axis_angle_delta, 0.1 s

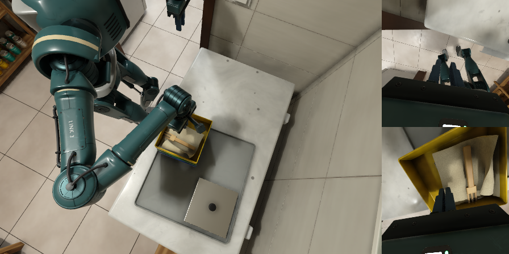R 327 -340 130, 7 -2 -100, -59 -81 -3, 4. L 346 56 208, 0 -1 -100, -46 -89 1, 22. Base. Camera 320 -554 779, 4 30 -95, 100 -10 2

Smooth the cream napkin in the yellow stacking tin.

right position: 0.7 1.3 -0.2; rotation: 0.87 0.47 0.14 3.5; gripper: 0.7
left position: 0.0 0.0 0.0
base: 0.0 0.0 0.0
